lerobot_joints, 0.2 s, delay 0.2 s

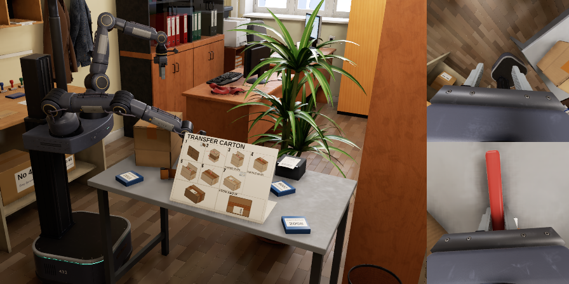R joints -1 85 12 36 -19 50 -50, 702 -42 18, 17 30 -94, 87 -49 0, 22. L joints 54 4 25 94 -20 74 5, 349 460 332, 0 0 -100, 50 -87 0, 59. Torso joints 562. Base. Camera 1214 -1929 932, -21 90 -37, 97 23 2
{"right_j1.pos": -1.2, "right_j2.pos": 85.2, "right_j3.pos": 12.1, "right_j4.pos": 35.9, "right_j5.pos": -19.0, "right_j6.pos": 50.4, "right_j7.pos": -49.9, "right_grip.pos": 20, "left_j1.pos": 53.6, "left_j2.pos": 4.0, "left_j3.pos": 25.1, "left_j4.pos": 93.5, "left_j5.pos": -19.7, "left_j6.pos": 73.7, "left_j7.pos": 5.2, "left_grip.pos": 54, "t1.pos": 562.0, "forward.pos": 0.0, "left.pos": 0.0, "turn_left.pos": 0.0}

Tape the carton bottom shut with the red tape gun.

{"right_j1.pos": -1.1, "right_j2.pos": 85.4, "right_j3.pos": 12.0, "right_j4.pos": 36.0, "right_j5.pos": -19.1, "right_j6.pos": 50.5, "right_j7.pos": -50.0, "right_grip.pos": 39, "left_j1.pos": 53.7, "left_j2.pos": 4.0, "left_j3.pos": 25.0, "left_j4.pos": 93.5, "left_j5.pos": -19.8, "left_j6.pos": 73.7, "left_j7.pos": 5.2, "left_grip.pos": 54, "t1.pos": 561.8, "forward.pos": 0.0, "left.pos": 0.0, "turn_left.pos": 0.0}
